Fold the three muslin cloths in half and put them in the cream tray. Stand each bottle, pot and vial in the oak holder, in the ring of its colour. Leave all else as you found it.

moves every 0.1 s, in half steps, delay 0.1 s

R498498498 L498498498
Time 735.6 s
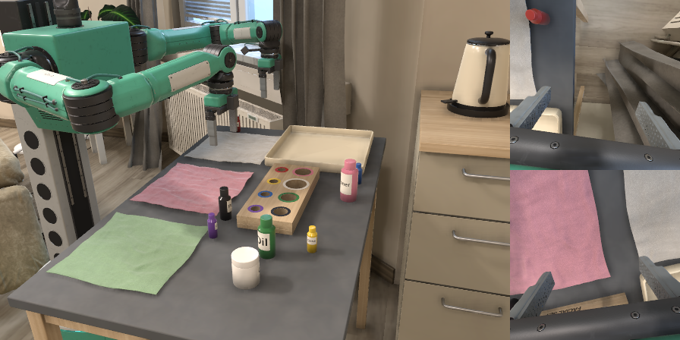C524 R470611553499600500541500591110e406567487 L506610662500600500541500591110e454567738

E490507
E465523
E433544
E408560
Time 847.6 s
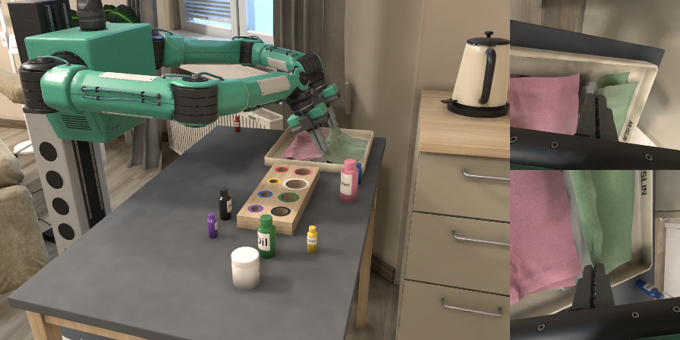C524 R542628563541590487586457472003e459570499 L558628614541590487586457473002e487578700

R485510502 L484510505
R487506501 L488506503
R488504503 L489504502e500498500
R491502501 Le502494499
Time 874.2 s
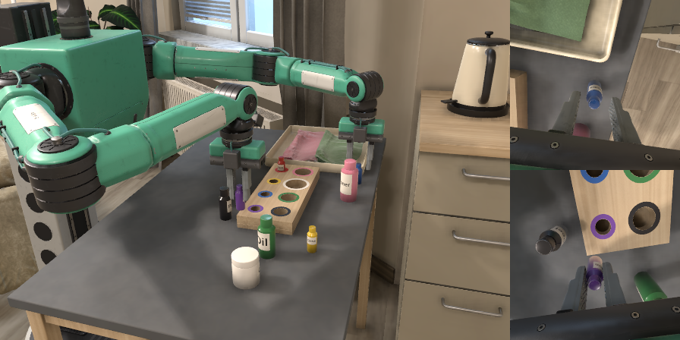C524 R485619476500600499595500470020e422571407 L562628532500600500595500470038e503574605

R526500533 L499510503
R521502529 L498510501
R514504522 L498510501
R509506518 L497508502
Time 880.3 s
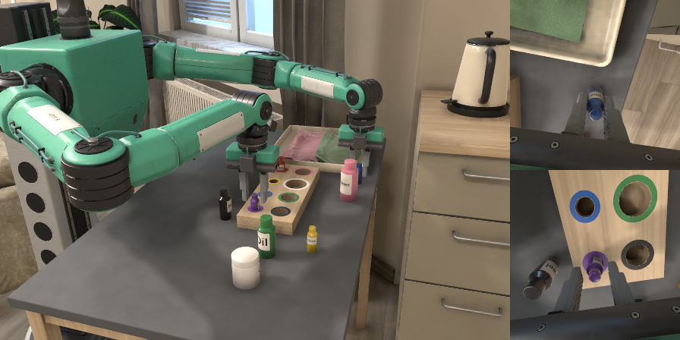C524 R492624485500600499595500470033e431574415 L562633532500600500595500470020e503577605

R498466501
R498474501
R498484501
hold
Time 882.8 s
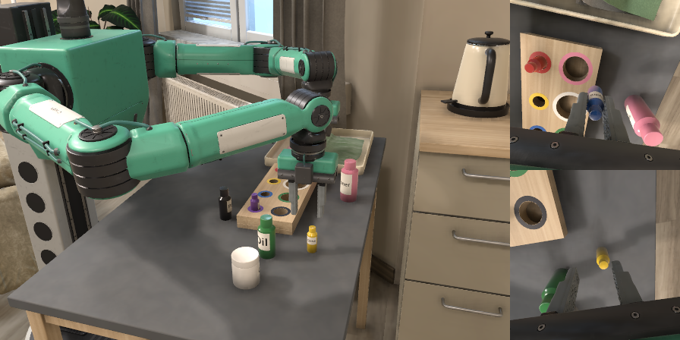C524 R519619455500600501595500470043e434570417 L531614527500600500595500470020e504571616

R506504491 L440500458
L441500457
L442500454
L442500454e499498458
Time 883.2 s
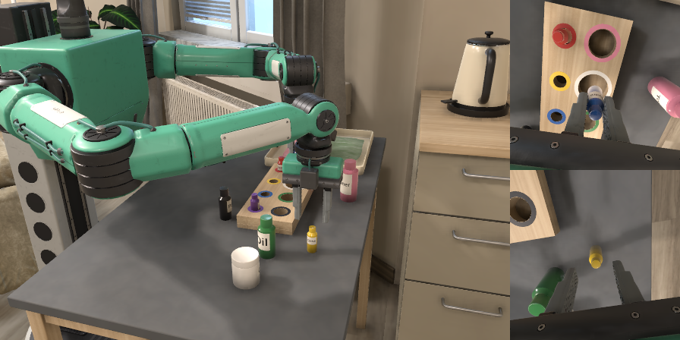C524 R521620453499600500595501470046e435570418 L518614518500600500595500470020e504572610

L441502457
L446502463
L449506468
L452512474
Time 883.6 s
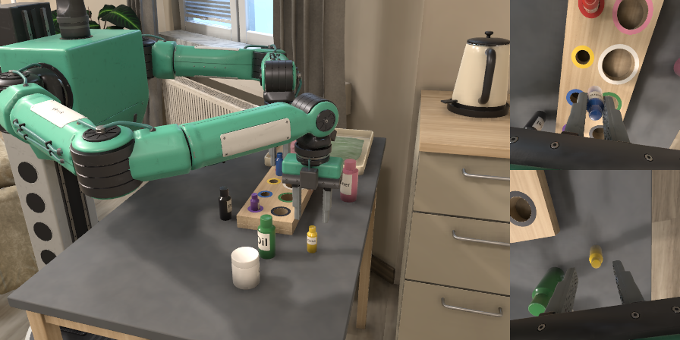C524 R521620453500600500595500470046e435570418 L507615509500600500595500470020e503572602

L457518478
L468520483
L481520489
R499498503 L488520493
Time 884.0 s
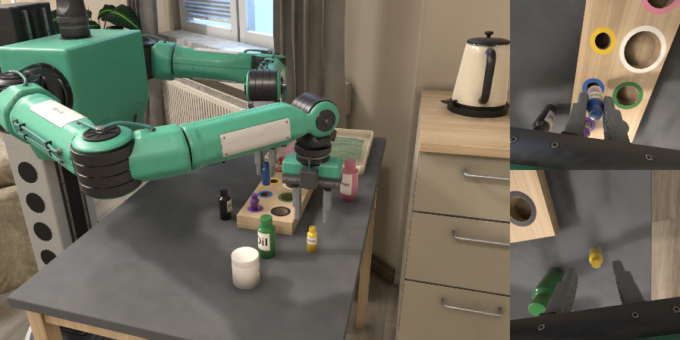C524 R521620453500600500595500470046e435570418 L499619504500600501595500470020e503574596

L495518496
L497514499
L498508501
hold
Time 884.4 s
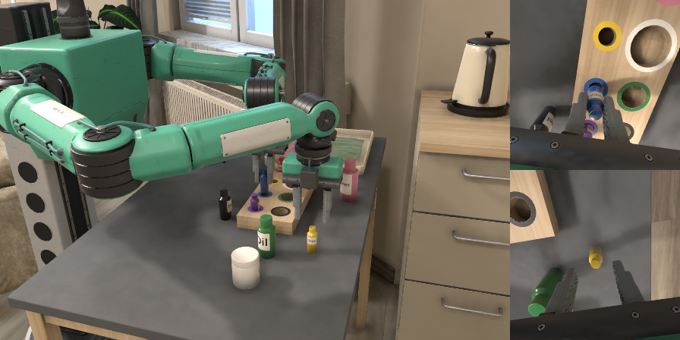C524 R521620453500600500595500470046e435570418 L498623503500600500595500470020e502577595

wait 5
R498496504
hold
hold
hold
L499500503
L499502503
L501504502
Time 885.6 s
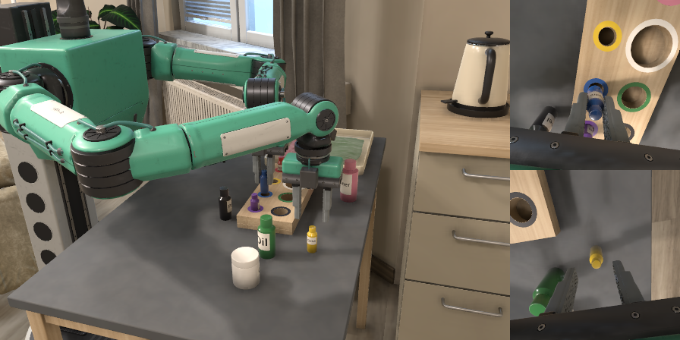C524 R521619453500600500595500470046e435570418 L498623503500600500595500470020e502577595

L501504502
hold
hold
hold
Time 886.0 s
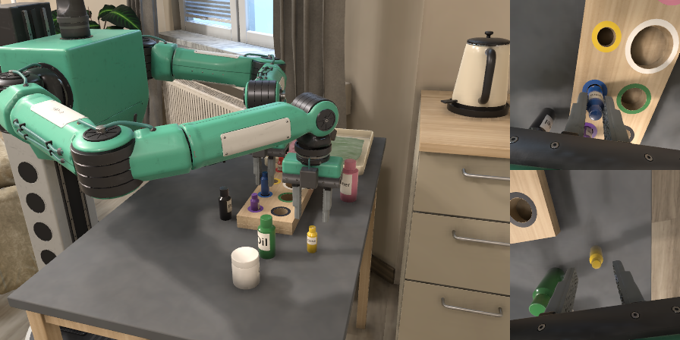C524 R521619453500600500595500470046e435570418 L499624503500600500595500470020e502578595

L498498501
L498500501
L498504501
L498506501
L498506501
L498506501
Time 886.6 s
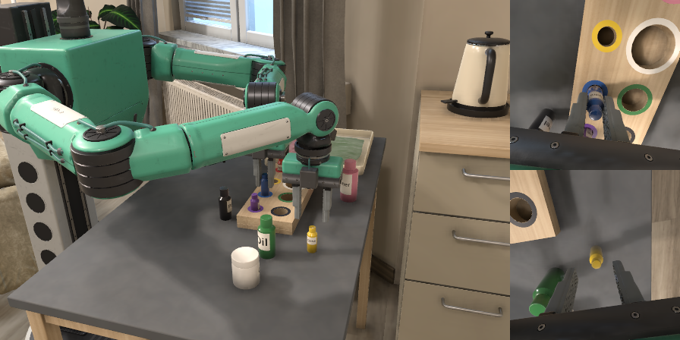C524 R521619453500600500595500470046e435570418 L499626503500600500595500470020e502578595

L499506503
L499506503
L499506503
L498506501
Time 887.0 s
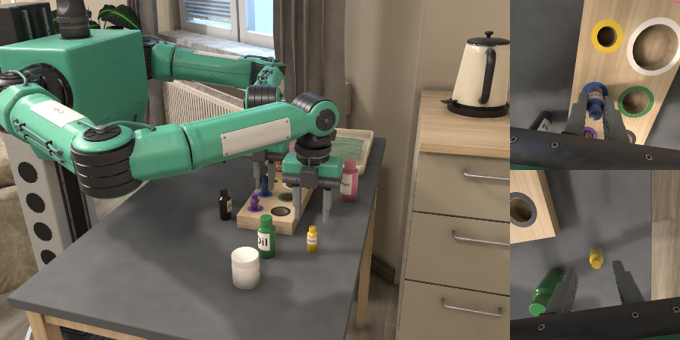C524 R521619453500600500595500470046e435570418 L499627503500600500595500470020e502579595

L498506501
L497506502
L498506504
L499506503
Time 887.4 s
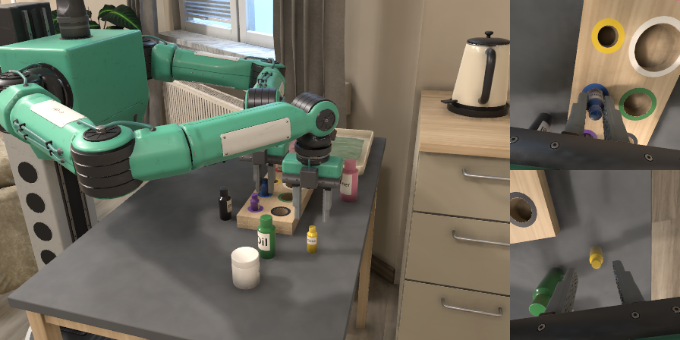C524 R521619453500600500595500470046e435570418 L499629503500600500595500470020e502580595

L498506501
L498506501
L498498501
hold
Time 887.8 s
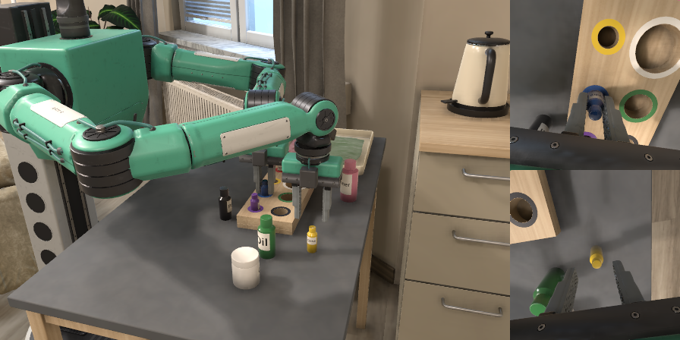C524 R521619453500600500595500470046e435570418 L499630503500600500595500470020e502581595

hold
hold
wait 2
L499498503500500500513
hold
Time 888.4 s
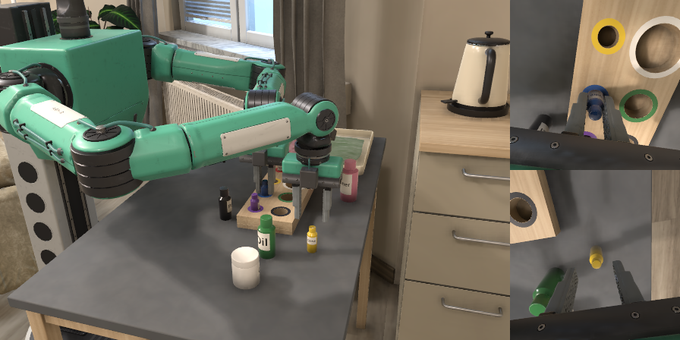C524 R521619453500600500595500470046e435570418 L499630503500600500595500470020e502581595

hold
L498498501
L498496501
L498490501
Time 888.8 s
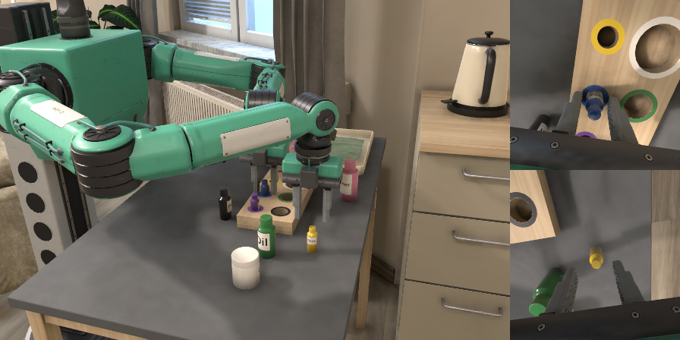C524 R521619453500600500595500470046e435570418 L499630503500600500595500470033e502581595

L498480501
L498468501
L498462504
L498462504
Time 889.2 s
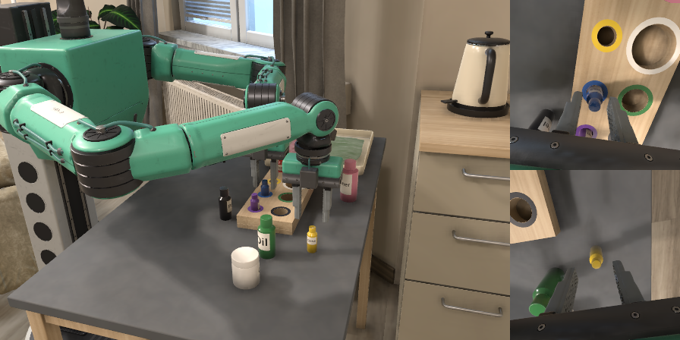C524 R521619453500600500595500470046e435570418 L499625503500600500595500470033e502579595

L499466503
L498474501
L498484501
hold
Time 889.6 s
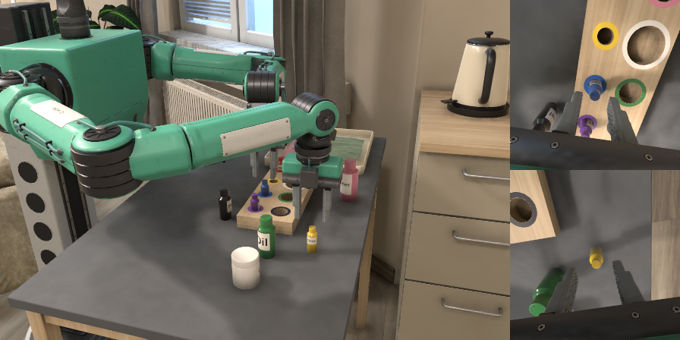C524 R521619453500600500595500470046e435570418 L499619503500600500595500470033e502576595

L499496503
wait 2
L502496503
R498500501500500500497 L507492503500500500504
R498504501 L515484505
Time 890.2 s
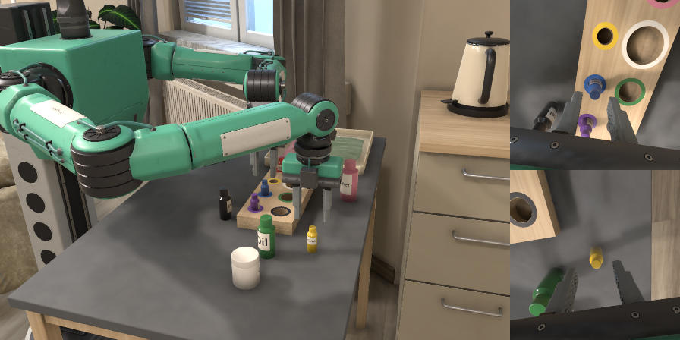C524 R521619453500600500595500470046e435570418 L499618503500600500595500470033e502575595

R498506501500500500497 L521478508499500498505
R498508501 L531472511
R500508500 L538468511498502501506
R500510500 L547468510
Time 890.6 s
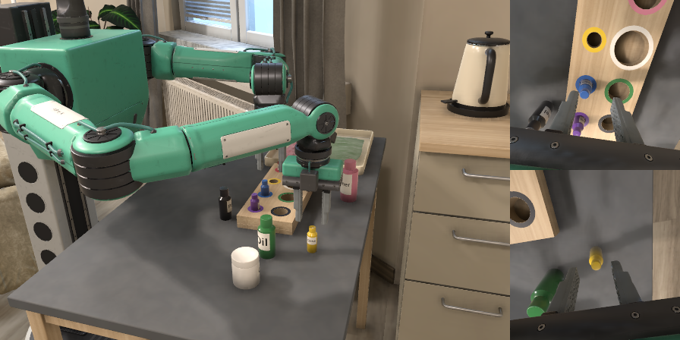C524 R521621453500600500595501470042e435571418 L504614504501600500595500470042e503573596

R499512503499500498497 L552472512500500500505
R499512503 L558482513
R498512501 L560492512499500498503e501486502
R498512501 L561498511
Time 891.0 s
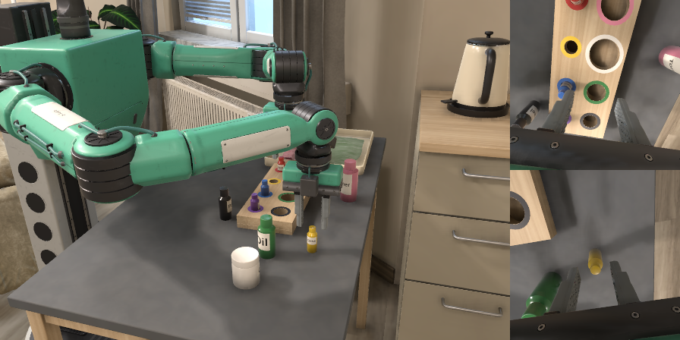C524 R521624453500600500595500470039e435572418 L515609506500600500595500470053e503570597

R497514502 L563498510500500500504
R497512502 L563498510
R498512501500500500497 L565498508499500498504
R498512501 L564500507
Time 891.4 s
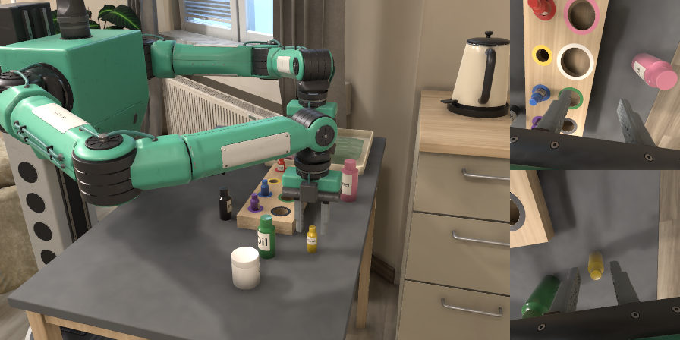C524 R521627453500600500595500470039e434574418 L529609508499600500595501470060e503568597

R499512503 L564500507499500498503
R498512501 L560500505
R498510501 L553498504
R498508501 L543500504
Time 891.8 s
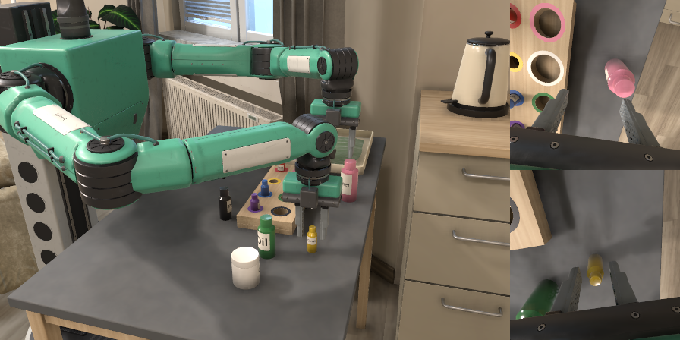C524 R521630453500600500595500470036e434575418 L542609509500600499595500470067e503567593

R497506502 L534500502502500499503
R497504502 L523500502
R498502501 L513498501
L505498504499500498500
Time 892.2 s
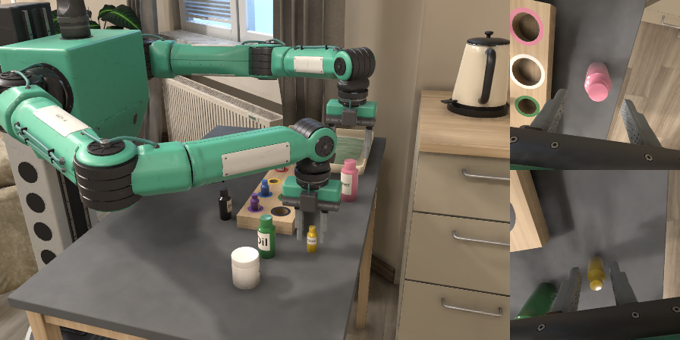C524 R521632453500600500595500470036e434576418 L550609509499600500595501469070e502566588

hold
hold
R498498501500500500495
hold
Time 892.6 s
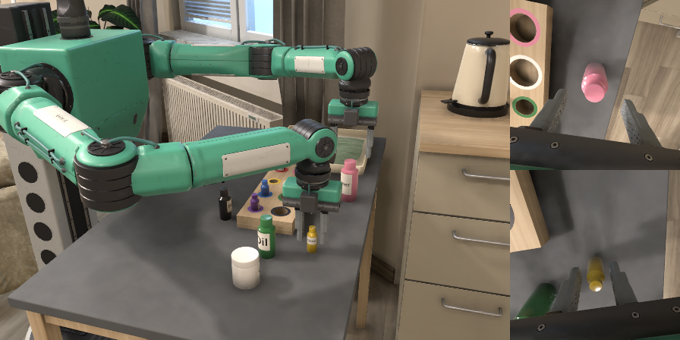C524 R521632453500600500595500470036e434576418 L551609509500600500595500469070e502566588

R499498503500500500495
R499496503500500500495
R497496502500500500495
R498496501500500500495
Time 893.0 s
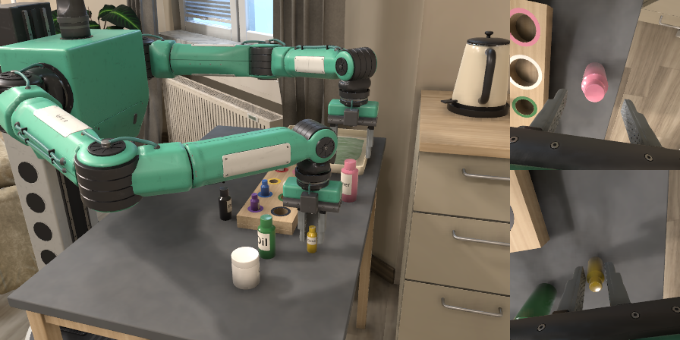C524 R521632453500600500595500470026e434576418 L551609509500600500595500469070e502566588

R498498501500500500495
R498498501500500500495
hold
R498498501500500500495
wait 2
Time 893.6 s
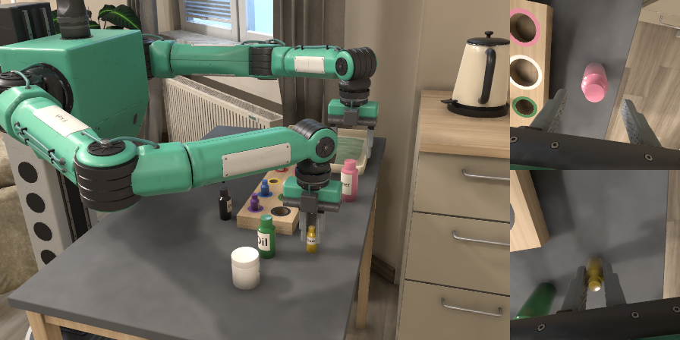C524 R521632453500600500595500470020e434576418 L551609509500600500595500469070e502566588

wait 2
L498502501
L499510503500500500497
L498522504
L498530504e500514496
L498536504500498500500e500514493
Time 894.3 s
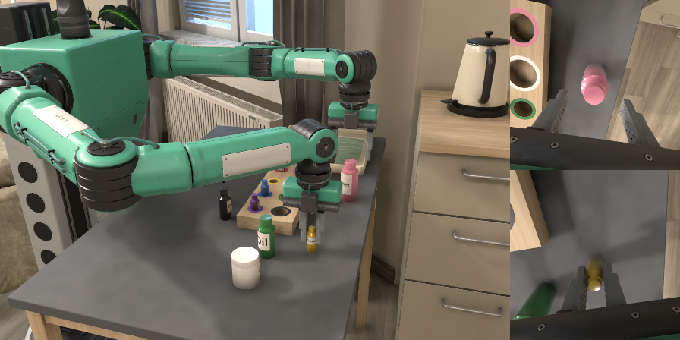C524 R521632453500600500595500470020e434576418 L551612509500600500595500469067e502567588

L499534503500498500494
L498534501
L497536502500500500496
L497536502
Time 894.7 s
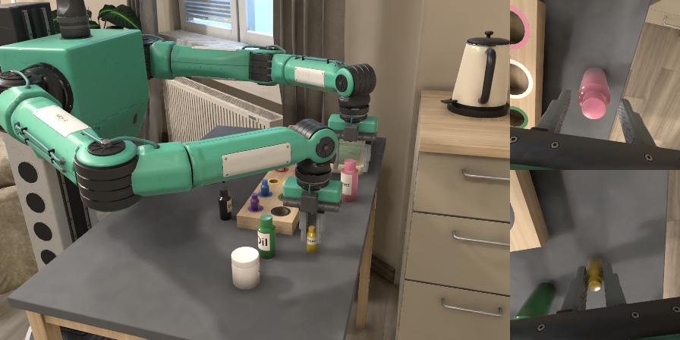C524 R521632453500600500595500470020e434576418 L551620509500600500595500470061e502571588

L498532501
L498526501
L497516502
hold
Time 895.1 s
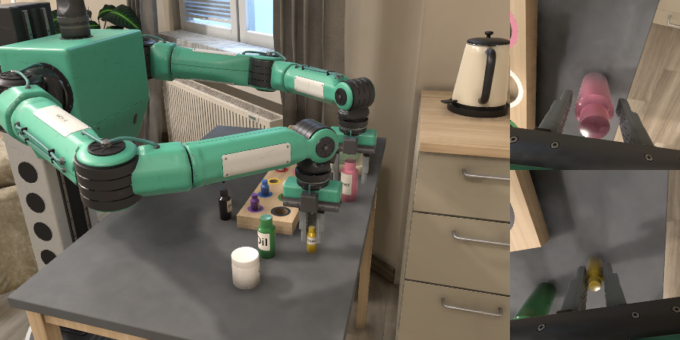C524 R521632453500600500595500470020e434576418 L551627509500600500595500470057e501575588

hold
L499498503500500500494
hold
L498498501500500500494
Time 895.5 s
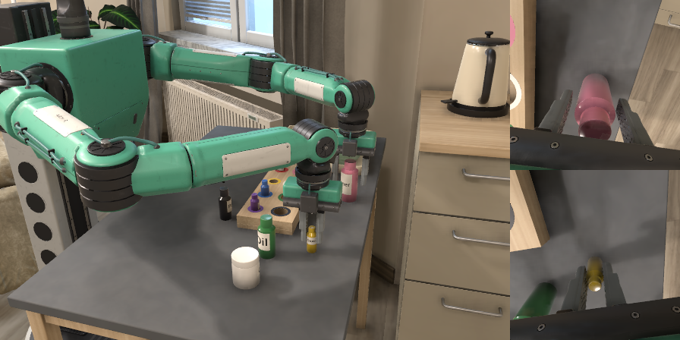C524 R521632453500600500595500470020e434576418 L551628509500600500595500470056e501575588

L497498502499500498494
hold
L499498503500500500494
hold
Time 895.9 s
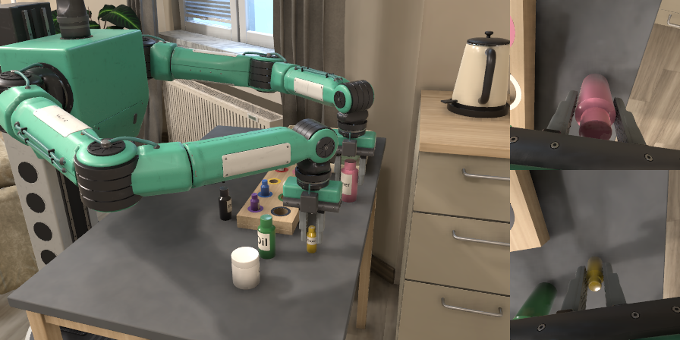C524 R521632453500600500595500470020e434576418 L551628510500600500595500470045e501575589

L498498501500500500494
hold
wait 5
L498494501
L498490501
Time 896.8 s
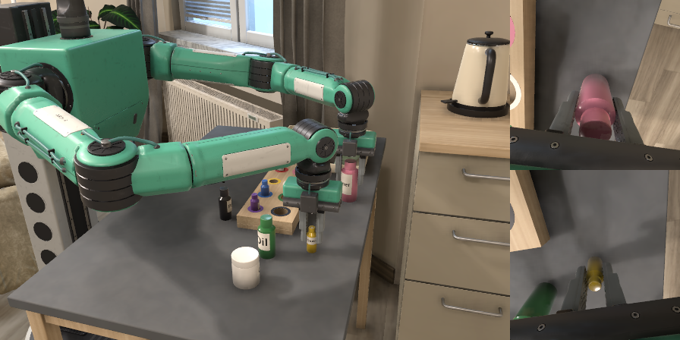C524 R521632453500600500595500470020e434576418 L551628509500600500595500470042e501575589

L497482502
L498476504
L498470504
L496466505
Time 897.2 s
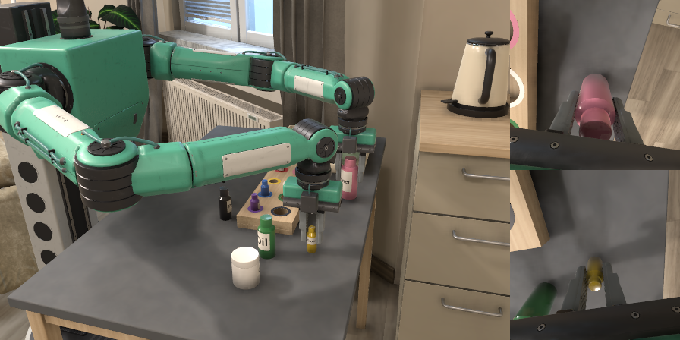C524 R521632453500600500595500470020e434576418 L551625509500600500595500470042e501574589

L493466507
L489466509498500501500
L480468517e506486520
L471470528e508486535
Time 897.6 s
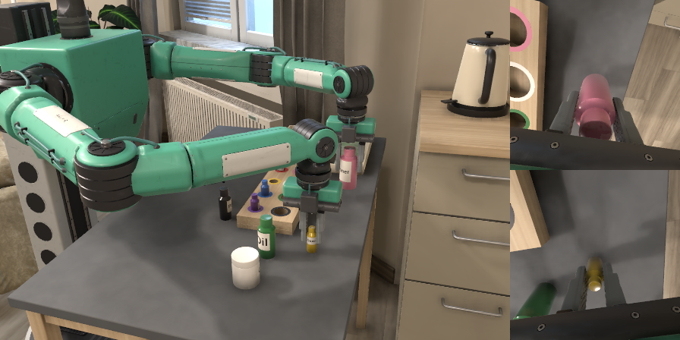C524 R521632453500600500595500470020e434576418 L550619510500600500595500470042e502571591

L464476537
L461482539
L461490539
L462494536
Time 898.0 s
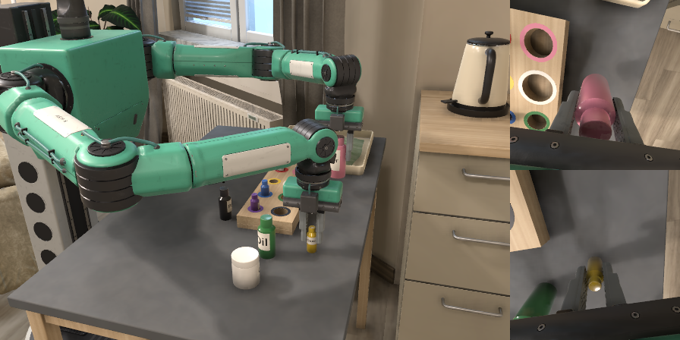C524 R521632453500600500595500470020e434576418 L543614517500600499595500470042e504570601

L462498536
L460500537
L460500537
L462500536
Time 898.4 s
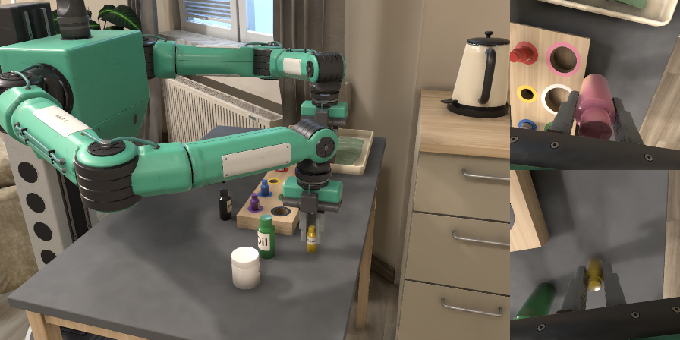C524 R521632453500600500595500470020e434576418 L535614525500600499595500470042e504571612

L465500534
L469502529e496504531
L473504522e498498523
L481508515e498502515
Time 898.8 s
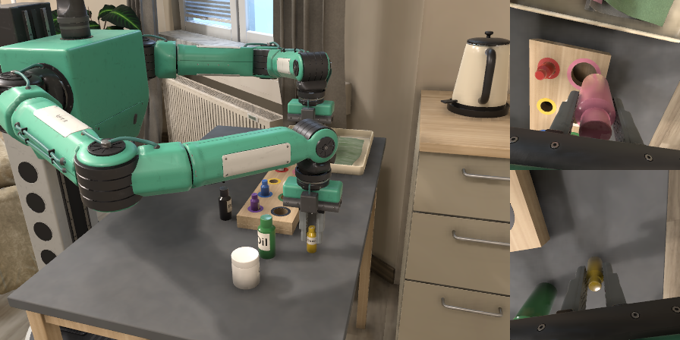C524 R521632453500600500595500470020e434576418 L528615532500600499595500470042e503573621

L486512511
R498498501 L491512508
L493510504
L495506503
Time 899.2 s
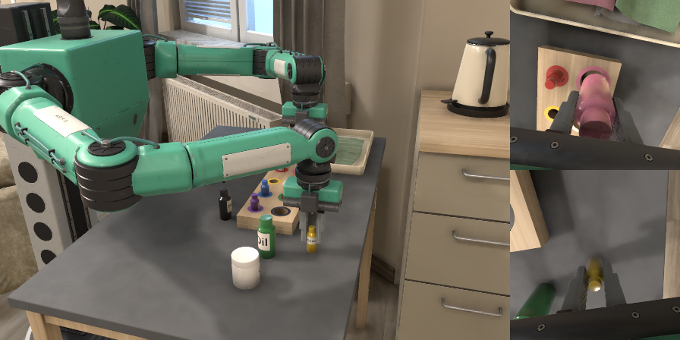C524 R521632453500600500595500470020e434576418 L525618534500600499595500470042e503574624

hold
hold
hold
L497498499
hold
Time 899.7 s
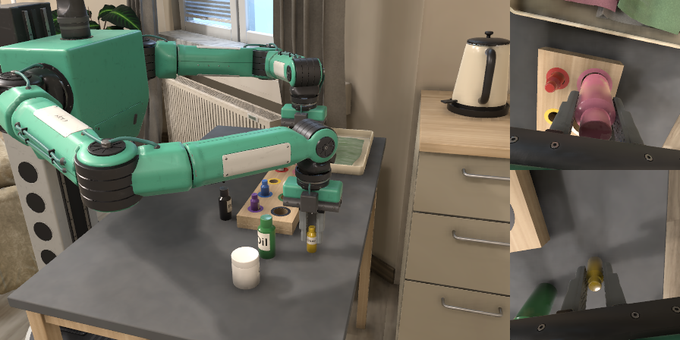C524 R521632453500600500595500470020e434576418 L525619534500600499595500470042e502574624

L497500499
L497500499
hold
hold
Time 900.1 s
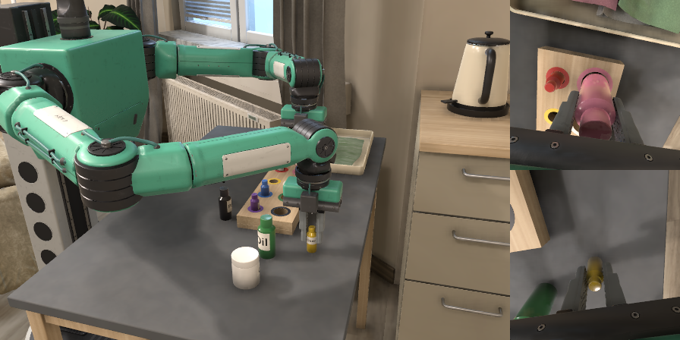C524 R521632453500600500595500470020e434576418 L525619534500600499595500470042e502575624

hold
L497500502
hold
L497504502
L498504501
L498506501
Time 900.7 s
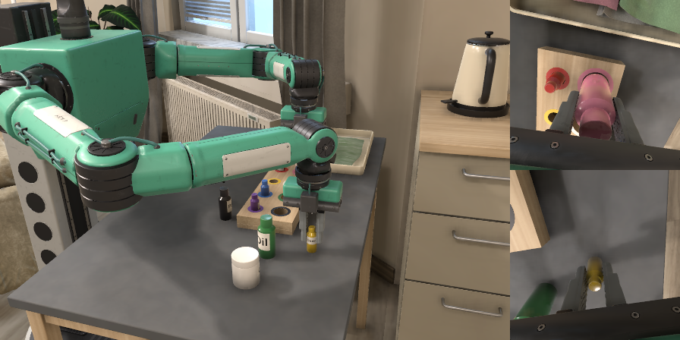C524 R521632453500600500595500470020e434576418 L524620534500600499595500470042e502575624

L498506501
L498506501
L498504501
L498504501
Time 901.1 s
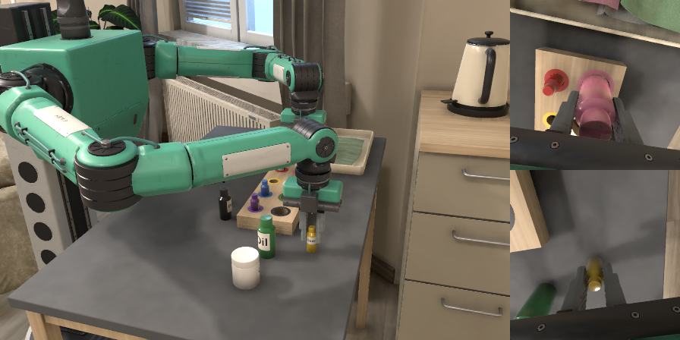C524 R521632453500600500595500470020e434576418 L524622534500600500595500470042e502576624

L498506501
L498506501
L498504501
L497504499
